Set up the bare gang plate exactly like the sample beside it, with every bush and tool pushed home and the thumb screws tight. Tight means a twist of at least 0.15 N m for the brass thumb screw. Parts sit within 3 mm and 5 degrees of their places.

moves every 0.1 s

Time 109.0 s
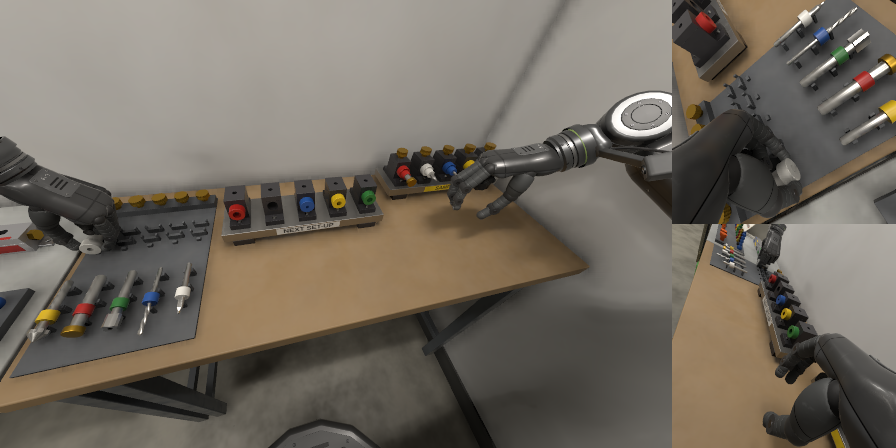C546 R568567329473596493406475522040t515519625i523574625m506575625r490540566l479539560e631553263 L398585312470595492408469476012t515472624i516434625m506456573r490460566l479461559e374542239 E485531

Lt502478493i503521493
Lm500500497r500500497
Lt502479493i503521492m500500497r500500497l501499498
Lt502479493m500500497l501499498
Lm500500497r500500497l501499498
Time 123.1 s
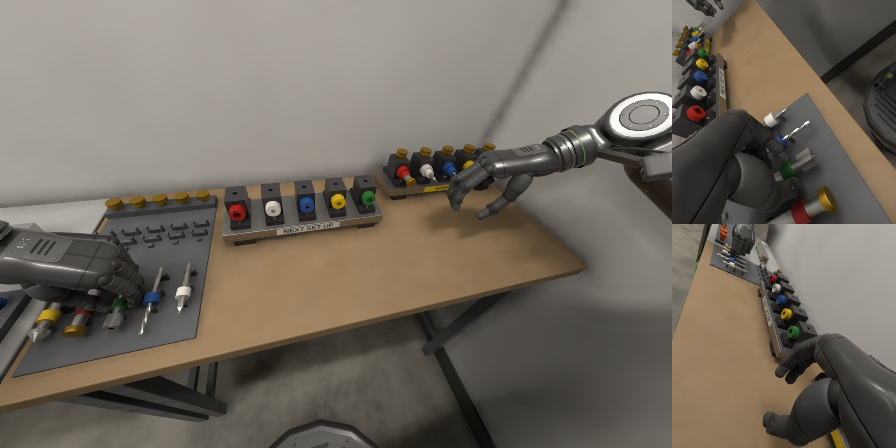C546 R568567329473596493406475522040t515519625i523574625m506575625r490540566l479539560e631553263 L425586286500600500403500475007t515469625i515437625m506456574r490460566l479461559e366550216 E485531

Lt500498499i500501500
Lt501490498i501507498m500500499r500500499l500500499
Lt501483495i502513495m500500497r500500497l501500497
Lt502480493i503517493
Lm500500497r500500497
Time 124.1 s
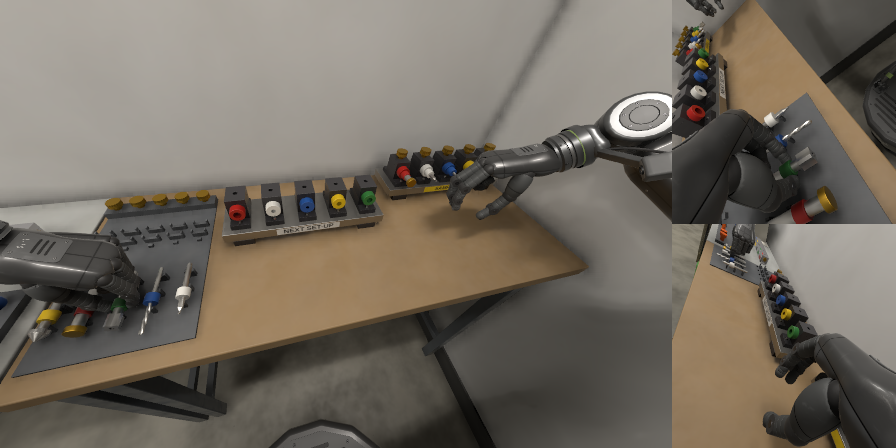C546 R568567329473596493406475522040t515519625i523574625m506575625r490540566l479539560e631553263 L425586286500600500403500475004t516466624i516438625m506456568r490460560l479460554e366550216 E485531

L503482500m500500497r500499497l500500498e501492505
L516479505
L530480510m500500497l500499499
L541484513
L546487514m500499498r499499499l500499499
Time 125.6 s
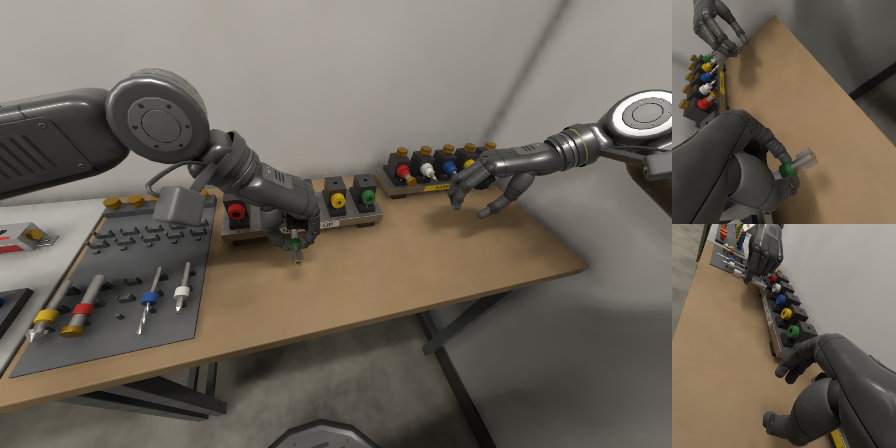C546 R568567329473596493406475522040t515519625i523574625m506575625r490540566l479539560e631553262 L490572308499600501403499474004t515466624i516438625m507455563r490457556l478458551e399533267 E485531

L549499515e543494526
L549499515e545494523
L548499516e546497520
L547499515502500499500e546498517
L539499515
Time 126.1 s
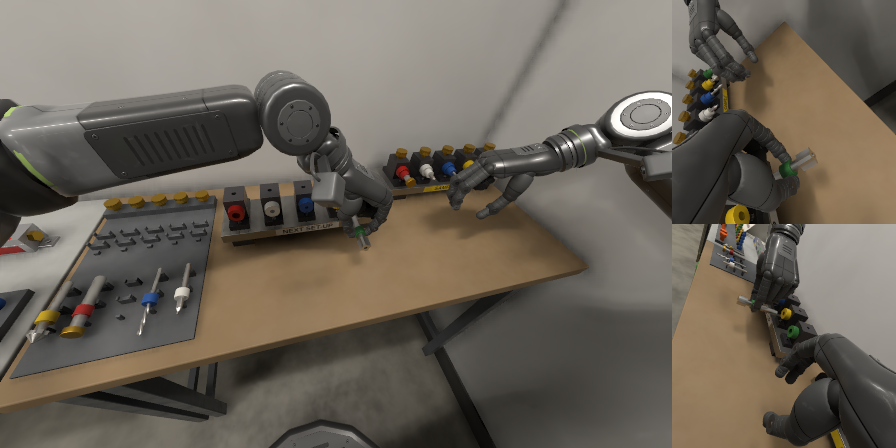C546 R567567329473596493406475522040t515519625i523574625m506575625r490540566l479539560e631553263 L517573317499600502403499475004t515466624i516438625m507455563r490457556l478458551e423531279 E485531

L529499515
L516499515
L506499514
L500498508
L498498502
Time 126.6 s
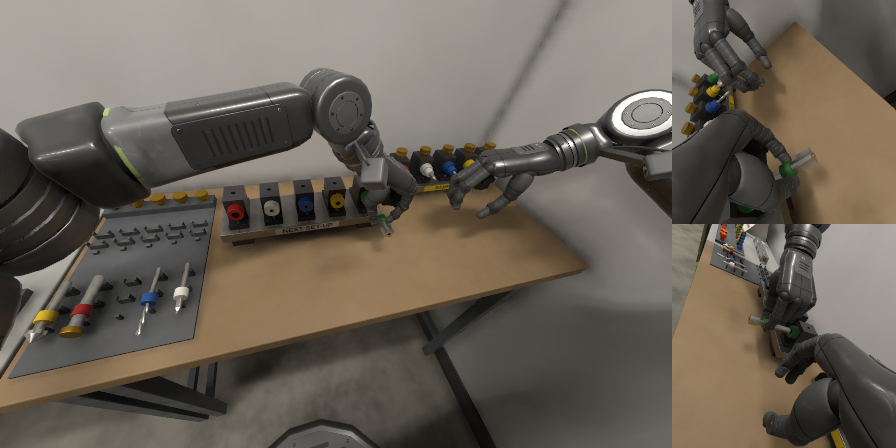C547 R567567329473596493406475522040t515519625i523574625m506575625r490540566l479539560e631553262 L526573324499600503403500474004t515466624i516438625m507455563r490457556l478458551e434533282 E485531

hold
hold
L498499500500499500500
L497500501499499500500
L496500502499499500500
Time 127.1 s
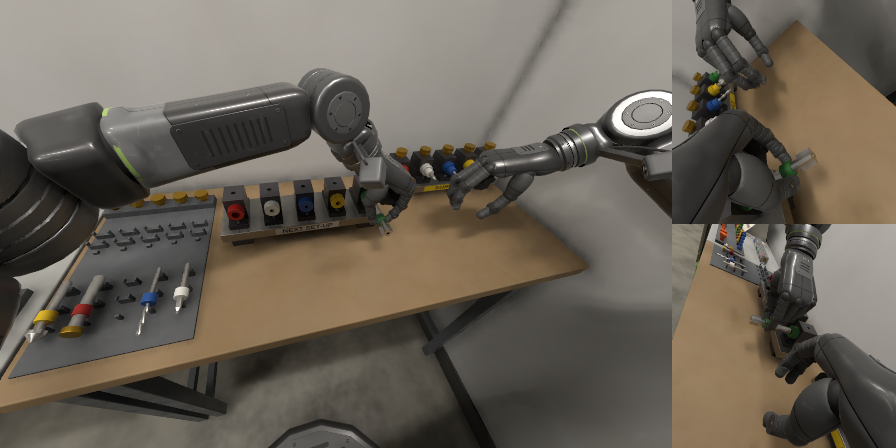C546 R567567329473596493406475522040t515519625i523574625m506575625r490540566l479539560e631553262 L525573325499600503404500474004t515466624i516438625m507455563r490457556l478458551e434533282 E485531

L497499503
L497499503
L498499503t503482494
hold
hold
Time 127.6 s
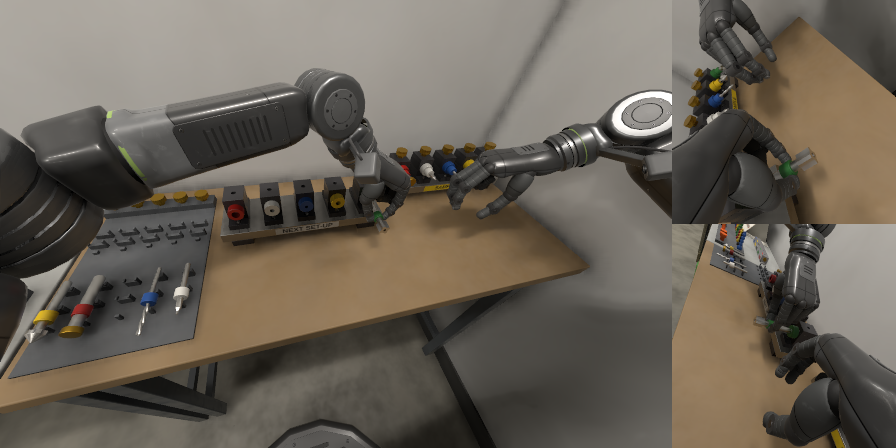C546 R567567329473596493406475522040t515519625i523574625m506575625r490540566l479539560e631553262 L524574327499600502404500473004t515466624i516438625m507455563r490457556l478458551e434534282 E485531

hold
hold
hold
L499498498
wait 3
L497498505
L496498512
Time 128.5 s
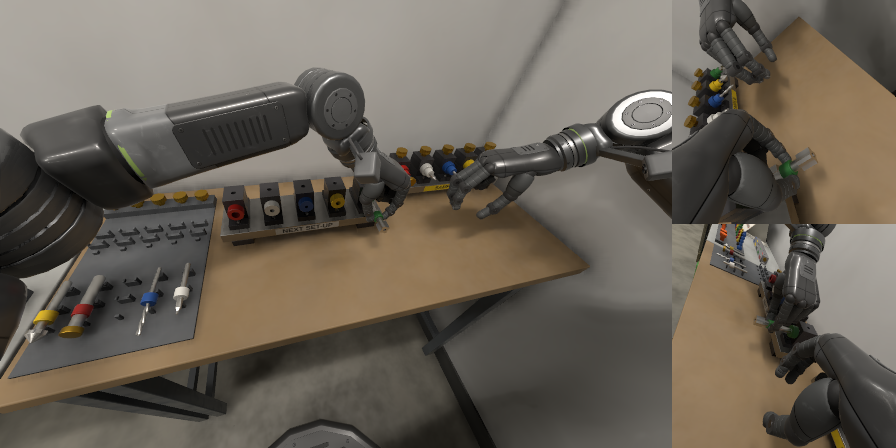C546 R567567329473596493406475522040t515519625i523574625m506575625r490540566l479539560e631553262 L524573327499600502404500473004t515466624i516438625m507455563r490457556l478458551e434534282 E485531

L495499515
L495499515
L495498515e510502502
L496498514e510501501
L497498511e510500501
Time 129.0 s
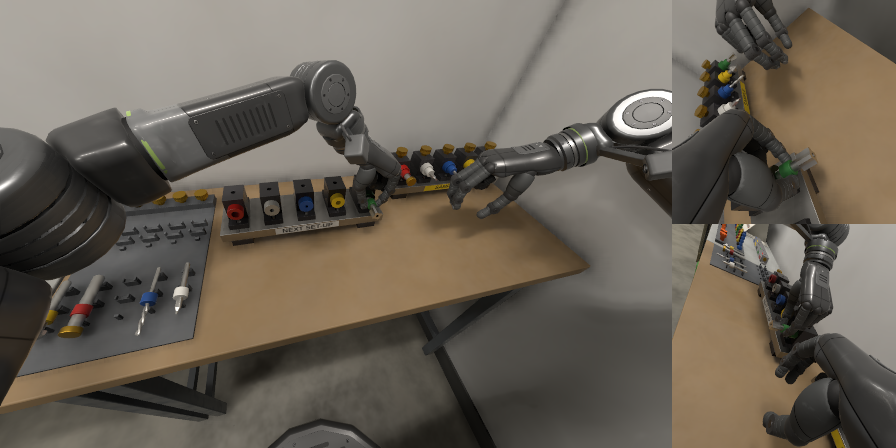C547 R567567328473596493406475522040t515519625i523574625m506575625r490540566l479539560e631553262 L522573336499600502404500473004t515466624i516438625m507455563r490457556l478458551e438535283 E485531

L497499506t502486496i501514496
L498499502t501495499i501505499
Lt499500500i500499500
L498499501500499500500t499501500i500499500
Lt499502500i500498500
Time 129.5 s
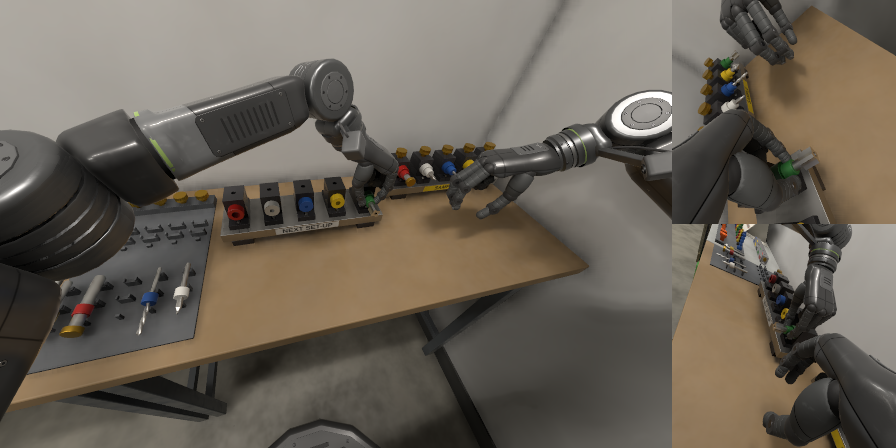C546 R567567329473596493406475522040t515519625i523574625m506575625r490540566l479539560e630553263 L521573339499600502404500473007t516468625i516436626m507455563r490457556l478458551e440536283 E485531

Lt499502500i500498500
Lt499507499i500494499m500500502r500501501l500501501
Lt499508499i499493499m500501505r500501502l500500503
Li499494499m500502507r500502506l500501504
Lt500502500i499498500m500502508r500501504l501502506
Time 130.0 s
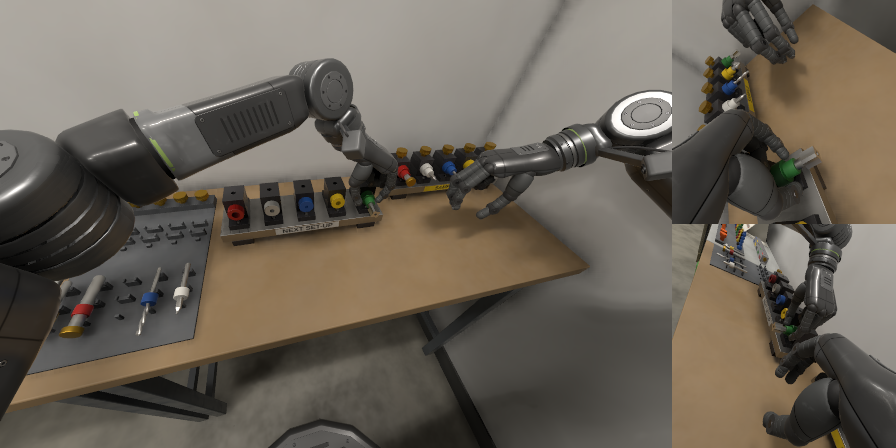C546 R567567329473596493406475522040t515519625i523574625m506575625r490540566l479539560e631553262 L521574339499600502404500473018t515476624i516429625m507456567r490458558l478458554e440536283 E485531

Li500501501m500500506r500503504
Li500502501r500501505l500501502
Ll500500502
Lm500500501
hold
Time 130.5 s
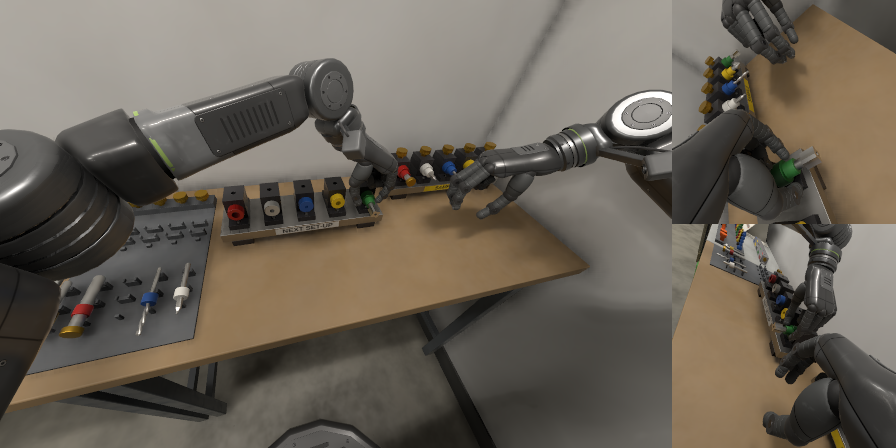C546 R567567329473596493406475522040t515519625i523574625m506575625r490540566l479539560e631553262 L521573339499600502404500473017t515475624i515430626m507456573r490460565l478460559e440536283 E485531

L499497498r500500501
L500489496l501501501
L498480493i500501500
L487480488t500497500i500505499l501500500
L473485483t500499501i500501500
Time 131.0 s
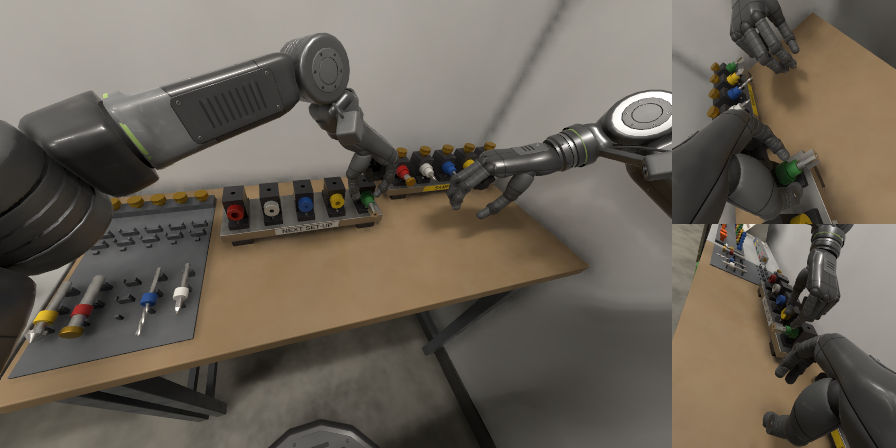C546 R567567329473596493406475522040t515519625i523574625m506575625r490540566l479539560e630553262 L518567335499600502404500473014t515474624i515433625m507457574r490460566l479461560e436533282 E485531

L461493480
L455497478499501499500t500501500e453500487
L453500477e453501484
L453500476e455503482
L453501476e457506480
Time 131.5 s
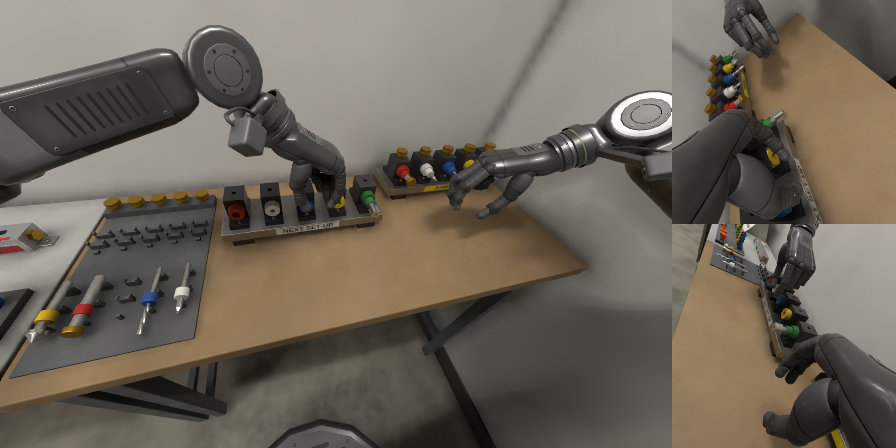C546 R567567329473596493406475522040t515519625i523574625m506575625r490540566l479539560e631553262 L494566324500600502404501473015t515475624i515432626m507457574r490460566l479461559e411533274 E485531

L453501476e459506477
L453501477e462506475
L453501477499501501500e464507473
L453501477e466510472
L453500477499501500500e467510469
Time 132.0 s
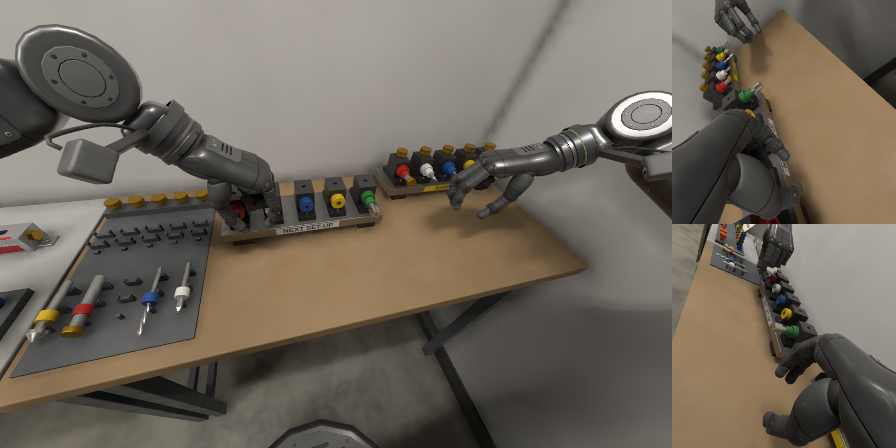C546 R568567329473596493406475522040t515519625i523574625m506575625r490540566l479539560e631553262 L469567312500600501403500474015t515475624i515432626m507457574r490460566l479461559e390536260 E485531

L452500477e469508466
L453501476e472508465
L454501477e476510466
L453501477499501500500e478509464
L453500477e481509464
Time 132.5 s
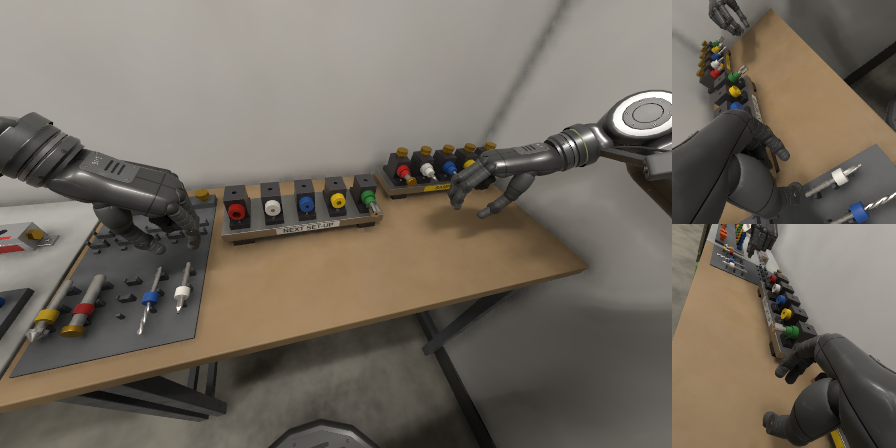C546 R568567329473596493406475522040t515519625i523574625m506575625r490540566l479539560e631553263 L443568299500600501403501475015t515475624i515432626m507457574r490460566l479461559e375541240 E485531

L453501477e484508464
L453501477e486507463
L453501477500501501500e489506465
L453501477e491507466
L454501478e493506467
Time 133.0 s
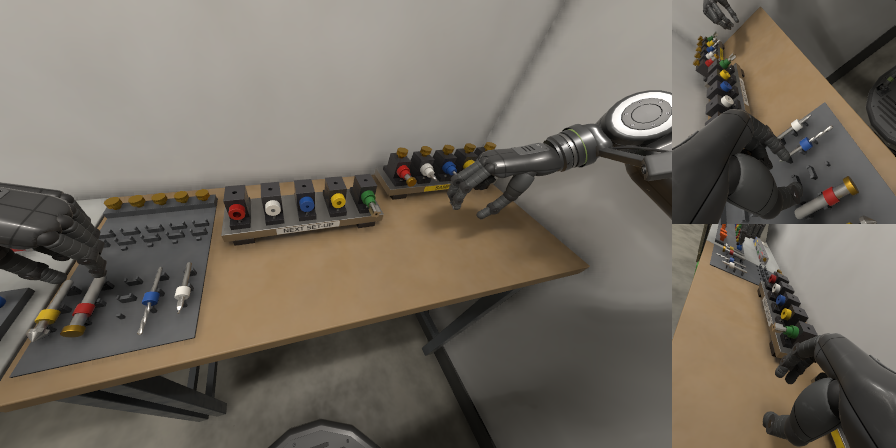C546 R568567329473596493406475522040t515519625i523574625m506575625r490540566l479539560e631553263 L418569287500600501403500476015t515475624i515432626m507457574r490460566l479461559e367546219 E485531

L458506480499500500500
L463511482
L476516487
L488517494
L496512498
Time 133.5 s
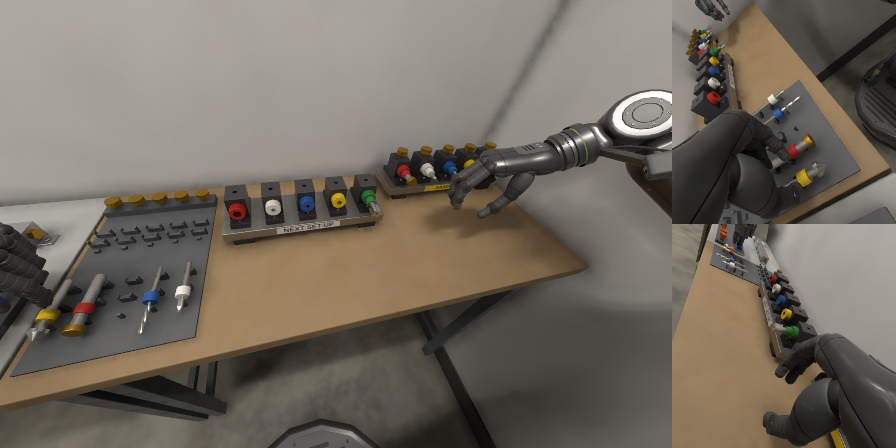C546 R568567329473596493406475522040t515519625i523574625m506575625r490540566l479539560e631553263 L404576281500600500403500476015t515475624i515432626m507457574r490460566l479461559e366549207 E485531

L499504499500501500500
hold
L501498499
hold
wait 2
L501499500
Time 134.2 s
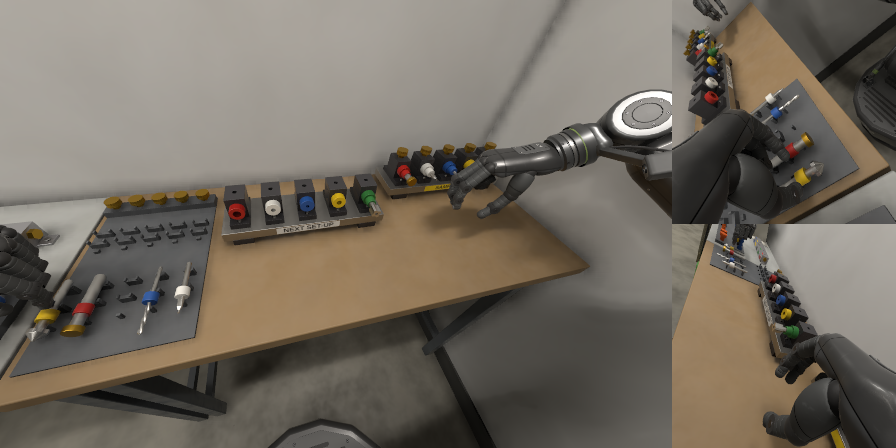C546 R568567329473596493406475522040t515519625i523574625m506575625r490540566l479539560e631553263 L404577281500600500403500477015t515475624i515432626m507457574r490460566l479461559e366550207 E485531

hold
hold
hold
L499508499500498500500
L499517499500497500500
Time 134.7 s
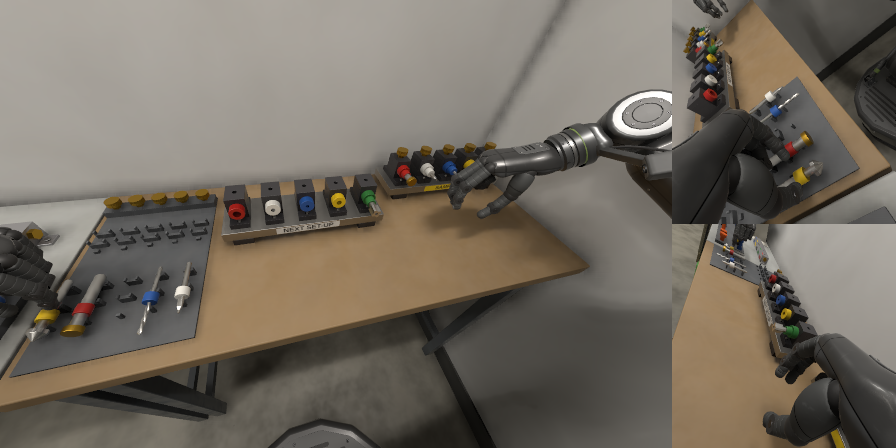C546 R568567329473596493406475522040t515519625i523574625m506575625r490540566l479539560e631553263 L404579281500600500403500475015t515475624i515432626m507457574r490460566l479461559e366550206 E485531

L499519499
L500516499
L500510499
hold
hold
Lt500498500i500504500
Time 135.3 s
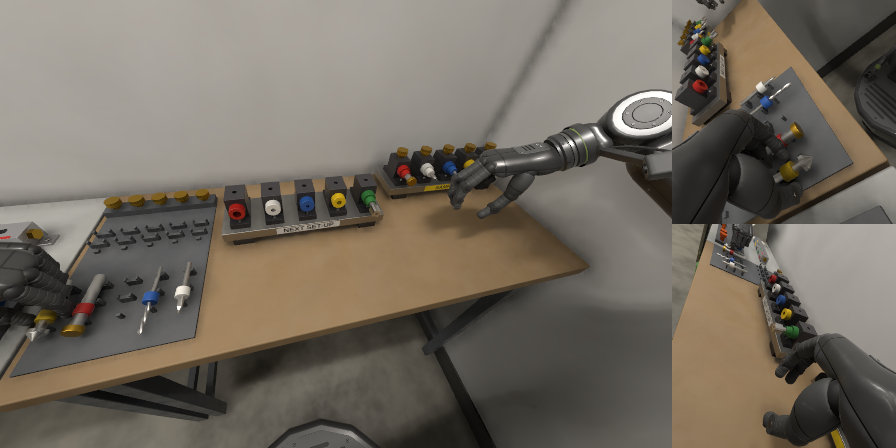C546 R568567329473596493406475522040t515519625i523574625m506575625r490540566l479539560e631553263 L404585281500600500403500474015t515475624i515432626m507457574r490460566l479461559e366551205 E485531

Lt500495500i500506500
Li500506500
Li500506500
Lt499496500i500506500
Li500502499
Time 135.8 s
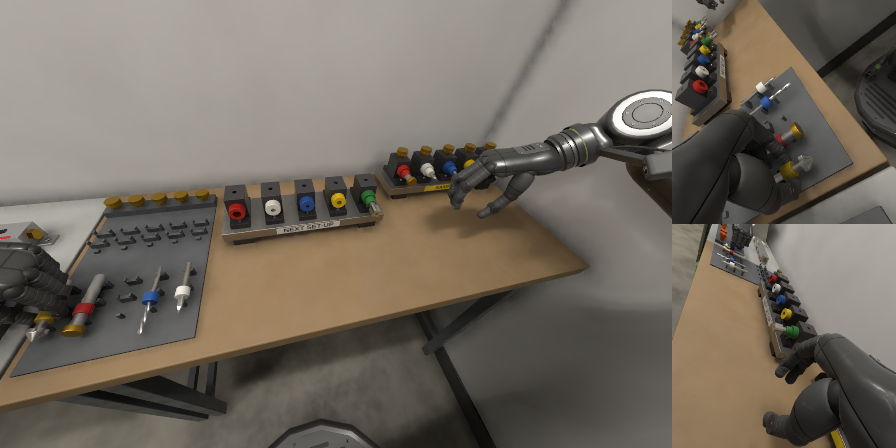C546 R568567329473596493406475522040t515519625i523574625m506575625r490540566l479539560e631553263 L404585281500600500403500474007t515470624i515438626m507457574r490460566l479461559e365551204 E485531

Lt500501500i501504499
Lt501494498i502510497r500500499
Lt502486496i503517495m500500497r500500497l500500497
Lt502481494i503520493
Lm500500497r500500497
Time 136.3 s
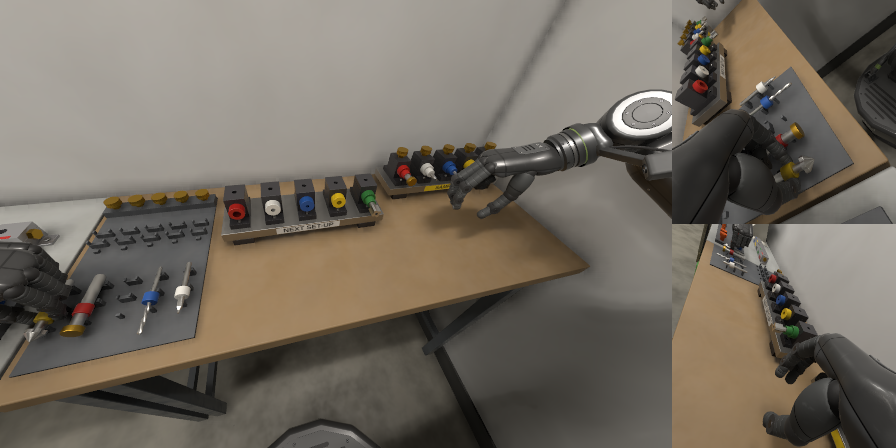C546 R568567329473596493406475522040t515519625i523574625m506575625r490540566l479539560e631553263 L404585281500600500403500474005t515469624i516441626m507456572r490460564l479460557e365551204 E485531

Lt502481494m500500497r500500497l501500498
Lm500500497r500500497l501499498
Lm500500497r500500497l501499498
Lm500500497r500500497l500500498
hold
Lt503482494i503520492m500500497r500499497l500500498
